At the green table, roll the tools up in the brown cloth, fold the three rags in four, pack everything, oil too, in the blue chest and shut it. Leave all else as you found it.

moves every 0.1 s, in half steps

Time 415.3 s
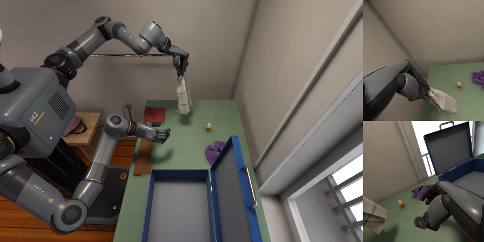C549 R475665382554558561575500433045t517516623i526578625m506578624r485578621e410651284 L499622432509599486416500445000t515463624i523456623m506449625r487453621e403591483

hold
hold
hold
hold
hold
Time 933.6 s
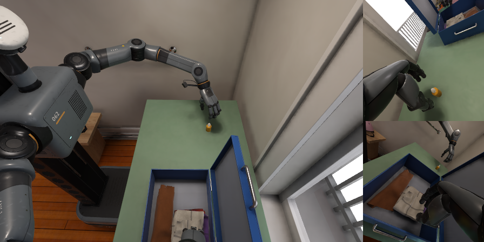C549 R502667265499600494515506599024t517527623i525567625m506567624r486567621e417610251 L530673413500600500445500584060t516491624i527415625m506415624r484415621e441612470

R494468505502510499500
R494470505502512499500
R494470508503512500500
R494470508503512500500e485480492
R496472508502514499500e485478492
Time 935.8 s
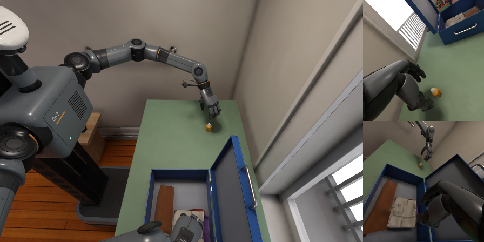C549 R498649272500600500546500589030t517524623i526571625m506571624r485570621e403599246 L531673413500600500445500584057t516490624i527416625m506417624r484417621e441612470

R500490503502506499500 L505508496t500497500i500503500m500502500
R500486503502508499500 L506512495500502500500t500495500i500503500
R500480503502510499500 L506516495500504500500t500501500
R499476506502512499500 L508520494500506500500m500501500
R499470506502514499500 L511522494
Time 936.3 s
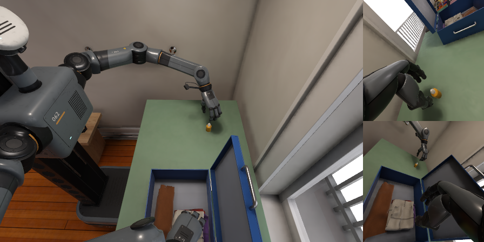C549 R499645273501600501553499585040t517519623i526575625m506575624r485575621e400597245 L532677412500600500448500586051t517487624i527419625m506418625r484418621e443615467

R499466508502516499500 L509522492500502500500
R499462508502518499500 L506522495500502500500
R499460508503518497500 L505522496
R500460510503520497500 L503524497
R500460510503520497500 L502524496
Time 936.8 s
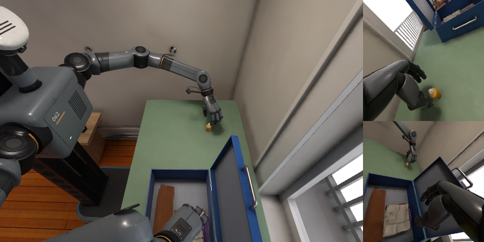C549 R499635275503600503566496575040t517519623i526575625m506575624r485575621e396593245 L534683410499600499450500586052t517487624i527419625m506419625r484418621e445619463

R499462511503520497500 L502524499
R499462511503520497500 L502524499
R499464511503520497500 L502524499
R500462510503520497500 L503524500
R500464510503520497500 L500526500
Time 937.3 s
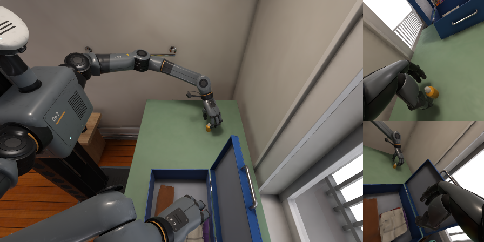C549 R499625278506600504579493561040t517519623i526575625m506575624r485575621e392589245 L534690410499600499450500586052t517487624i527419625m506419625r484418621e445623461

R500464513503520495500 L499526498
R502464514503520495500 L500524500
R505464512502520496500 L500522500
R507464512502520496500 L500520500
R510466515502520496500 L500516500
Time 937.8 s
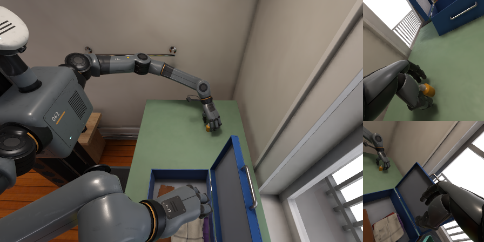C549 R500615281511599505589488545040t517519623i526575625m506575624r485575621e389587245 L534696410500600499450500586052t517487624i527419625m506419625r484418621e445626459

R513464515502520496500 L500510500
R516466516503520495500 L500506500
R518466516503520495500
R521466516502520496500 L500502500
R521468516501520494500e522496505
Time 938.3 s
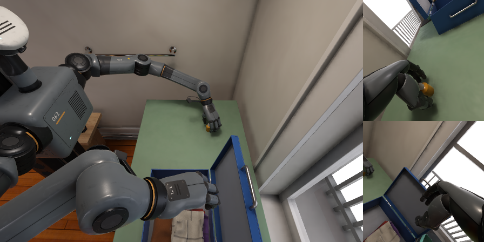C549 R505606285516599505595483527040t517519623i526575625m506575624r485575621e393588246 L534698410500600499450500586052t517487624i527419625m506419625r484418621e445627458

R523470515501520494500
R521472513501518494500
R524474514501516494500
R529474513501516494500
R531476513501514494500
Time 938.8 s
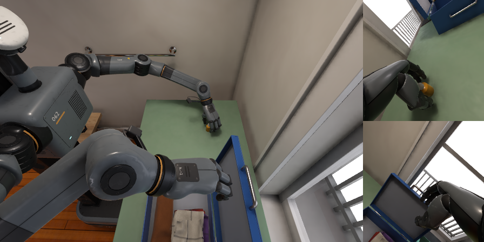C549 R512598289521598503597478510040t517519623i526575625m506575624r485575621e401588247 L534698410500600500450500586052t517487624i527419625m506419625r484418621e445627458

R537478513499514496500
R539480512500512497500
R537484511500510497500
R532488507499508496500
R528488505499508496500
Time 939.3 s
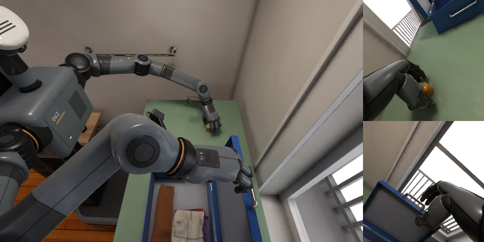C549 R521593292525597500597475500040t517519623i526575625m506575624r485575621e413589252 L534698410500600500450500586052t517487624i527419625m506419625r484418621e445627458

R521492503
R514494504
R510496502500502497500
hold
R500500500500502500500
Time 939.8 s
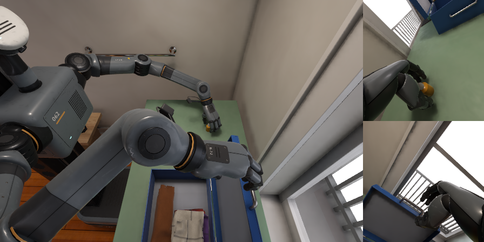C549 R525592293526596499596474497040t517519623i526575625m506575624r485575621e416590254 L534698410500600499450500586052t517487624i527419625m506419625r484418621e445627458

hold
hold
Lt500497500i500503500m500503500r500503500
Lt500495500i500505500m500505500r500505500
Li500505500m500505500r500505500
Lt500496500i499505500m500505500r500505500
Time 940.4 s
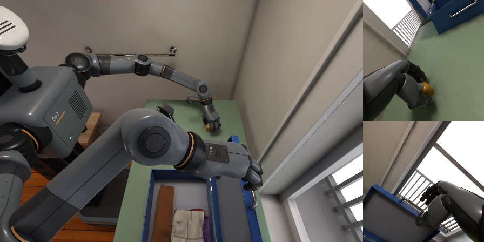C549 R525592292526597499596474497040t517519623i526575625m506575624r485575621e416590254 L534698410500600499450500586042t517483624i526424625m506424625r485423621e445627458

Lt500496500i499506500m500505500r500506500
Lt500496500i499506500m500505500r501506500
Lt500496500i499506500m500505500r501506500
Lt500496500i499506500m500505500r501506500
Lt500496500i499506500m500505500r501506500
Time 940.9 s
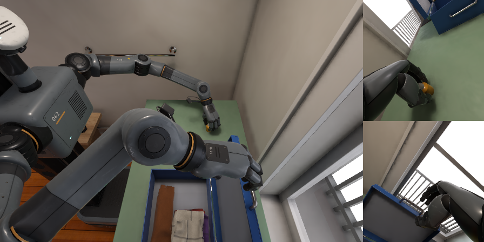C549 R525592292526597499596474497040t517519623i526575625m506575624r485575621e416590254 L534698410500600499450500586028t517477624i525434625m506432625r486433621e445627458

Lt500495500i499506500m500505500r501506500
Lt500495500i499507500m500505500r501506500
Lt500499500i500502500m500501500r501506499
Lt500494498i500504498
Lt501489498i500505498m500501499
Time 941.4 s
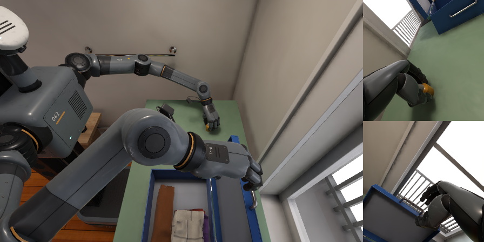C549 R525592292526597499596474497040t517519623i526575625m506575624r485575621e416590254 L534698410500600499450500586023t516476624i525437625m506434625r486441621e445627458

Lt501486497i499507498m500503499
Lm500504498
Li499510497m500505498r500501500
Lt502488497
Li499509497
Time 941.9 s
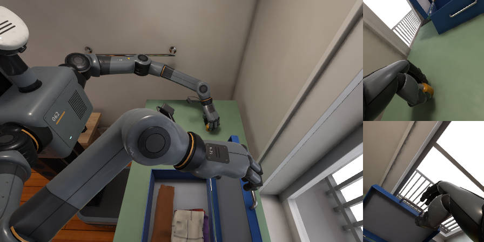C549 R525592292526597499596474497040t517519623i526575625m506575624r485575621e416590254 L534698410500600499450500586022t516474624i525437625m506435624r486442621e445627458

hold
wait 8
L500496500
L500492500
L500490500
L498488501
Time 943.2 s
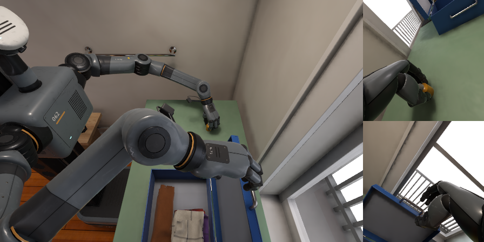C549 R525592292526597499596474497040t517519623i526575625m506575624r485575621e416590254 L534697410500600499450500586022t516475624i525437625m506435624r486442621e445627459

L497482500
L499478498
L499476498
L497474497502502499500
L496472495
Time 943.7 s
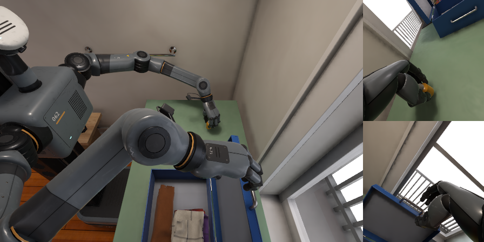C549 R525592292526597499596474497040t517519623i526575625m506575624r485575621e416590254 L534691409500600500450500587022t516475624i525437625m506435624r486442621e445623461

L496470495
L495468491
L493468488
L487466482
L485464476
